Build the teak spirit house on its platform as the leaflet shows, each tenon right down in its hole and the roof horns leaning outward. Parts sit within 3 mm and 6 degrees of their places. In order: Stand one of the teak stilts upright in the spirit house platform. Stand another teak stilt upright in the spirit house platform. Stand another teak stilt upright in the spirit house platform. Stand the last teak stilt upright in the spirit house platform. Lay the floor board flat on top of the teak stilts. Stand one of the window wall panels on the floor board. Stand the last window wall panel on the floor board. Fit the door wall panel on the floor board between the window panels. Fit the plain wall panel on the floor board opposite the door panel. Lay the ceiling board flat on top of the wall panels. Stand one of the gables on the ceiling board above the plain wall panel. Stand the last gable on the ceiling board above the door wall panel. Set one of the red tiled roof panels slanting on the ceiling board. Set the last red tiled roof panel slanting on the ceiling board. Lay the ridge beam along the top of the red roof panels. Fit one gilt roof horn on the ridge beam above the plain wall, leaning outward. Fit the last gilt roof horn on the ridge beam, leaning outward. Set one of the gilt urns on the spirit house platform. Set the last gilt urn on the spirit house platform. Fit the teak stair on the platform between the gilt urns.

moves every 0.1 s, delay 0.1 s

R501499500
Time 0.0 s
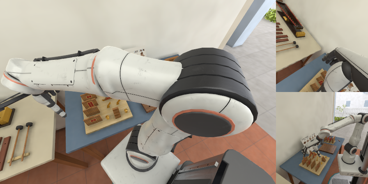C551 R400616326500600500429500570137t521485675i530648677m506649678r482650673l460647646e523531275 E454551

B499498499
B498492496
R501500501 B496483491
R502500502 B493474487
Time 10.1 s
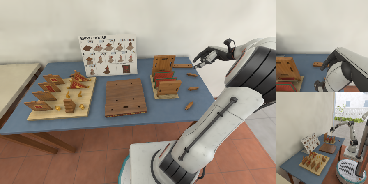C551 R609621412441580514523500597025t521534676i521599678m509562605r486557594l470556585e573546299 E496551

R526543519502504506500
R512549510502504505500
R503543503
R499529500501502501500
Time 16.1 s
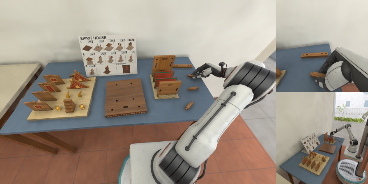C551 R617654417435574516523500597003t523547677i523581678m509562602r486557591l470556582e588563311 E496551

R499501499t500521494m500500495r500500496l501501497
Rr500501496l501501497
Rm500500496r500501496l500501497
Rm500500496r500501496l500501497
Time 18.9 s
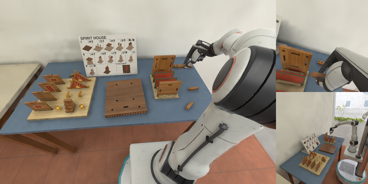C551 R574615399484598510514492599004t523548677i522582678m510564589r485561579l469559572e541530269 E496551

R448499484498496484500
R453499488498497485500
R459498491499497487500
R463498493499498489500
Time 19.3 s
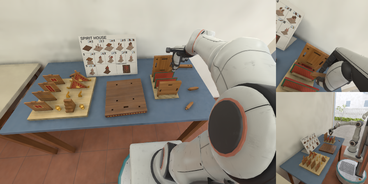C551 R557614394505600508509491599004t523548677i522582678m510564589r485561579l469559572e537530255 E496551

R465499494499498490500
R466500496499498490500
R462500497498498489500
R459500498498498488500
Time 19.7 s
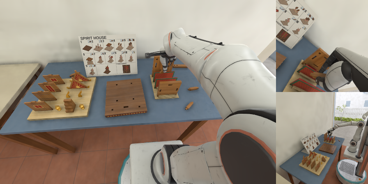C551 R542614392521598508505491599004t523548677i522582679m510564589r485561579l469559572e539530253 E496551

R453499499499498486500
R447500501499497485500
R441501504499497483500
R437503505499497482500
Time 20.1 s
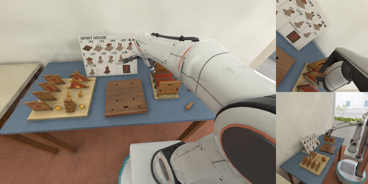C551 R521613392541591507500492600004t523548677i522582679m510564589r485561579l469559572e538530264 E496551

R435506505498497483500
R437512505498497484500
R444524505498497485500
R463539503498498487500
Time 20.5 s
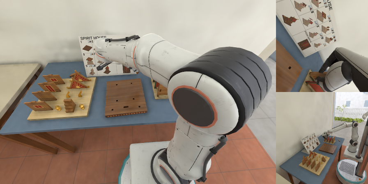C551 R492618395565576509493494600004t523548676i522582679m510564589r485561579l469559572e521534283 E496551

R483545501499498490500
R496540500499499494500
R501526499500499497500
R502513499
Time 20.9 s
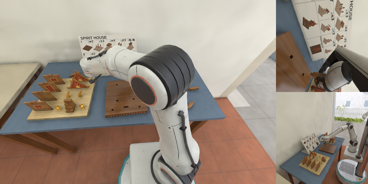C551 R487633395573568508492496600004t523548676i522582679m510564589r485561579l469559572e511539291 E496551

Rt503518494i503481493
Rt503516495i503483494
Rt502510497i502489496
Rt501509498i502490497
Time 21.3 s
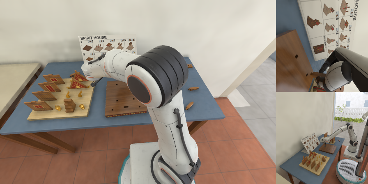C551 R487635395573568509491496600004t524548677i522582679m510564589r485561579l469559572e511539291 E496551

Ri501490497
R503499500
hold
hold
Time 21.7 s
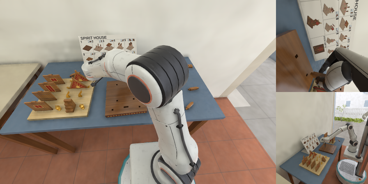C551 R488635395573568509491496600004t524548677i522582679m510564589r485561579l469559572e511539291 E496551

R501499499
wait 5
R501500499499500500500
R501502498498499500500
R501503498497499500500
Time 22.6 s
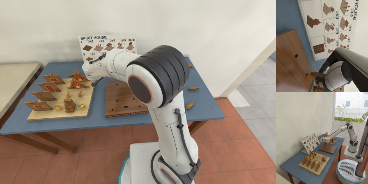C551 R488635395573568509490498599004t524548677i522582679m510564589r485561579l469559572e511539291 E496551

R501504498497498499500
R501504498497498499500
R501505498497499500500
R502504499
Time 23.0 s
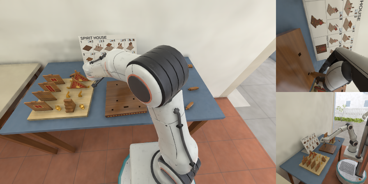C551 R488637395573568507488502599004t524548677i522582679m510564589r485561579l469559572e511539292 E496551

R501504499
R501503499
R501502499
R501502499
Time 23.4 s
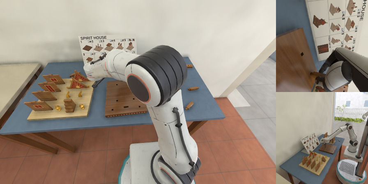C551 R488639394573568507488503599004t524548677i522582679m510564589r485561579l469559572e510539292 E496551

R501503499
R501504499
R501505500
R501505499
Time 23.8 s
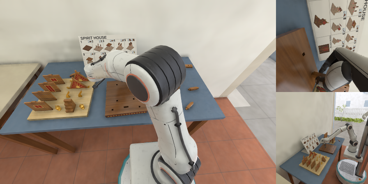C551 R488641394573568507488503599004t524548677i522582679m510564589r485561579l469559572e510540293 E496551

R501504499
R501499499t500510497i502489497
Rt500511496i502488496
hold
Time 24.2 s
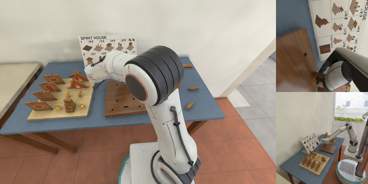C551 R488642394573568507488503599004t523548677i522582679m510564589r485561579l469559572e510540293 E496551

Rt500511497
hold
hold
Rt500510497i501490497
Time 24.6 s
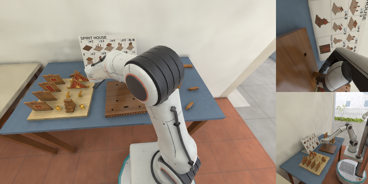C551 R488642394573568507488503599004t523548677i523582678m510564589r485561579l469559572e510540293 E496551

Rt500504499i501496499
Rt500499500i500501500
Rt500499500i500501500
Rt500498500i500501500
Rt500498500i500502500
Rt500496500i499505500m500500501r500500501l500500501
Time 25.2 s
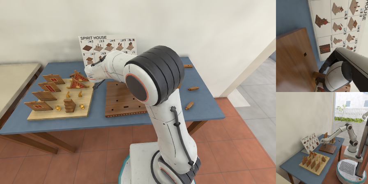C551 R488642394573568507488503599008t523545677i523584679m510564589r485561579l469559572e510540293 E496551

Rt499492500i498510500m500501505r500499502l500499502
Rt499495500m500498509r500497509l501497507
Rt499498500m499497511r500498506l502496507
Rm499499506r500498509l501498507
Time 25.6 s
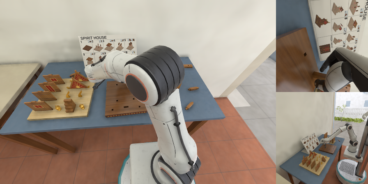C551 R488642394573568507488503599018t522539677i521594679m509562598r486559586l469556578e510540293 E496551

Ri500500499m499500503r500499507l500500504
Rm500500503r500498505l500501504
Rm500500503r500500503l501500503
Rm500500503r500500501
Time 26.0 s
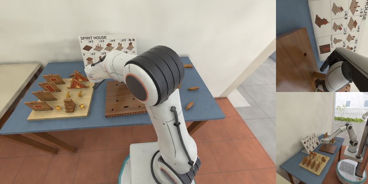C551 R488642394573568507488503599018t522539677i521594678m509562603r486557594l470556584e510540293 E496551

Rm500500503
Ri500499500
Rt499498500i500501500
R496491499t500495500i501505500m499500501
R489481498t500495500
R485467497499499502500i500503500
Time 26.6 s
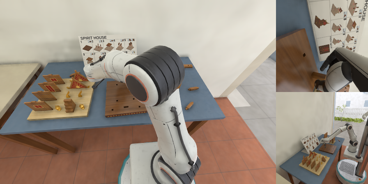C551 R485638394573568507488503599024t522535677i522598678m508562606r486557594l470556584e510540292 E496551

R487457496498498504500i499501500
R504451492496497508500
R524453487495497512500
R541463483494496515500
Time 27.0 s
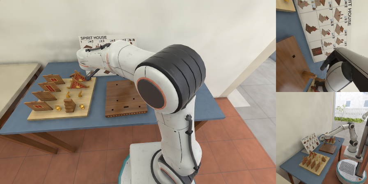C551 R486619391565576506483506598025t522534677i522599678m508562606r486557594l470556584e521534282 E496551

R550478480493496515500
R554488479493496515500
R557491478492496516500
R556494478492495516500
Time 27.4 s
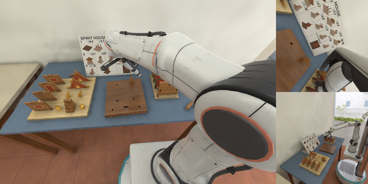C551 R507613382546589502474512596025t522534677i522599678m508562606r486557594l470556584e539530261 E496551

R552495480493496516500
R546496483494497515500
R542497485494497513500
R538498486494496512500
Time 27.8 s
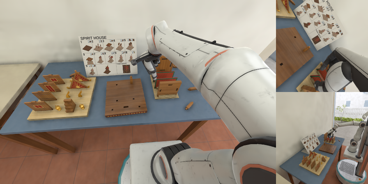C551 R529612373523597495464513592025t522534677i522599678m508562606r486557594l470556584e540532246 E496551

R536498486494496512500
R536498487494497511500
R537498487493497511500
R539499486492496512500
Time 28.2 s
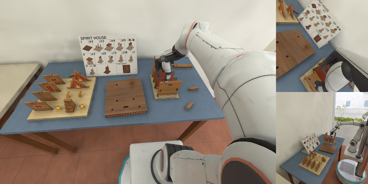C551 R542611367507599489457513589025t522534677i522599678m508562606r486557594l470556584e534532247 E496551

R543499485492495514500
R548500483492495515500
R554501481491495516500
R557503480489494517500
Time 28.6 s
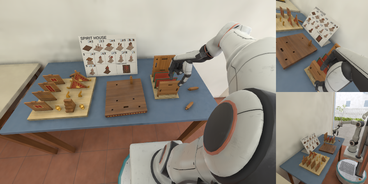C551 R562611359486597481448509585025t522534677i522599678m508562606r486557594l470556584e536530261 E496551

R559508480489494518500
R558514480489494517500
R551526481489494516500
R543539484489494515500
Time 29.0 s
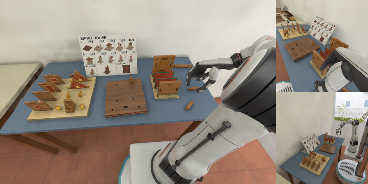C551 R585616349464588468439504579025t522534677i522599678m508562606r486557594l470556584e557534281 E496551

R527551491490494514500
R511557497492495512500
R501549500494496508500
R499536500496497504500
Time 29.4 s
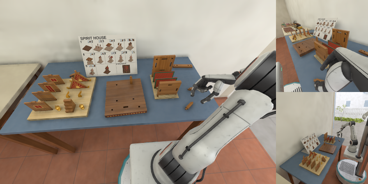C551 R591639346451575456433500575025t522534677i522599678m508562606r486557594l470556584e576545294 E496551

R499519500498498501500
hold
R498499499500500499500
R498499499
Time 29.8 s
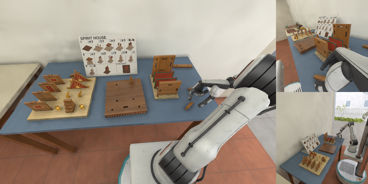C551 R591642346451574455433500574025t522534677i522599678m508562606r486557594l470556584e578547297 E496551

R498501500t500502500i500498500
R495506502t500504499m500500499
R492513504500501500500t500509498i500492498m501500497r500500497l500500498
R492520503t500501500i500499500m501500500r501500500l501500500
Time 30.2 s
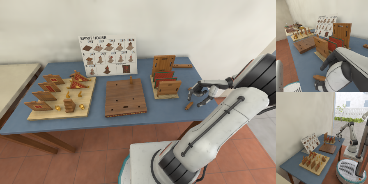C551 R589646348450574455433500574017t522540676i522594677m509561603r486557592l469556583e579548298 E496551

R494524502501501500500t500504499i500496499m500500499r500500499l501500499
R496522501t499496501i499502501m500500502r500500502l500500502
R499515500t500497501
R500507499i499502501
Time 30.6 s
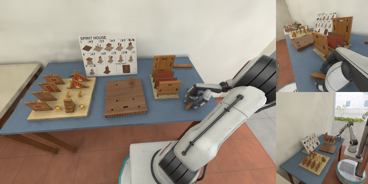C551 R588654348450574455434500575019t522538676i522596678m509561605r486557594l469556585e581551300 E496551

hold
Rt498498500
Rt498497500
Rt498502500i500497500
Rt498503500i499495500
R499502498
Rt498504500i500494500
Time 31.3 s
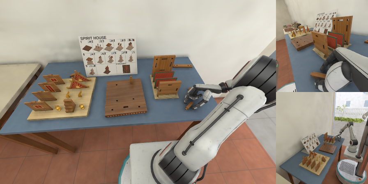C551 R588654349450574456434499575017t523539677i521594679m509561605r486557594l469556585e581550300 E496551

Rt499504500i501493499
Rt499504500i501492499
Rt498504500i500493500
Rt498504500
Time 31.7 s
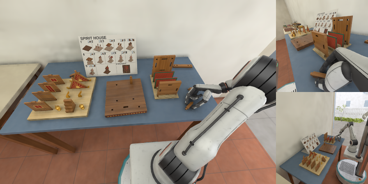C551 R588654349450574456434500575010t524543677i522587678m509561605r486557594l469556585e581550300 E496551

Rt498505500i500495500
Rt498505500i501493500
Rt498506500i501493500
Rt498502499i500497499
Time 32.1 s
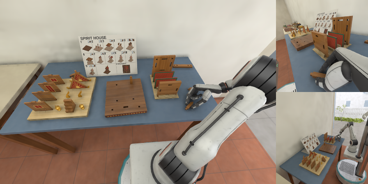C551 R588654349450574456434500575005t524546678i523582680m509561605r486557594l469556585e581550300 E496551

Rt498509497i501491496m500500498r500500498l501500498
Rt499517494i502483493m500499495r500500496l501501496
Rt500522493i504480492r500500496
Rm500500495r500500496l501501496
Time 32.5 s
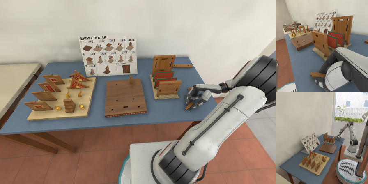C551 R588654348450574456434500575002t524547677i523581678m509561601r486557590l470557581e581550300 E496551

Ri503481493m500500495r500500496l501501497
Rm500500495r500500496l501501497
Rm500500496r500501496l500501497
R499501499m500500496r500501496l500500497
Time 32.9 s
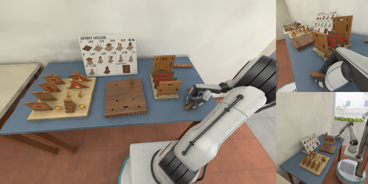C551 R588654348450574456434500575002t524547677i523581678m509561595r486557586l470558577e581550300 E496551

R499496499m500500496r500501496l500501497
R499490499
R499482499t500517495i503483494m500501497r499501497l500501497
R500478499t500511497i502489497r499501497
